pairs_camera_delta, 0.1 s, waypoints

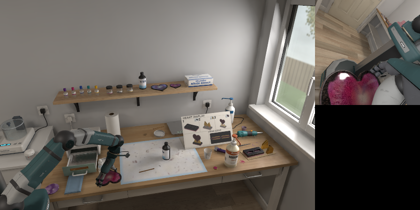R -302 446 1362, -6 88 48, -54 38 -75, 96, tips 16 -23 117, 21 115 118, 4 117 119. Base. Camera 1121, -2 -89 -45

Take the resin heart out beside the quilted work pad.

position x=+0 y=+0 z=+0 rotation rx=+0.1 ry=-0.1 rz=-0.3 thumb thumb_x=-2 thumb_y=+9 thumb_z=+3 index index_x=-1 index_y=-12 index_z=+4 middle middle_x=+1 middle_y=-9 middle_z=+2 | base forward=+4 left=+0 turn_left=+0.0
